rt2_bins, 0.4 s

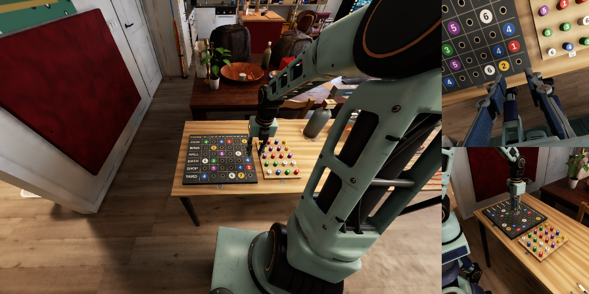R 428 41 1006, -1 1 -100, 11 -99 -1, 36. Base. Camera -4 145 1535, 64 8 -77, 12 -99 0

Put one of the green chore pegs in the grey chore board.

0 157 70 87 127 128 132 188 128 128 128
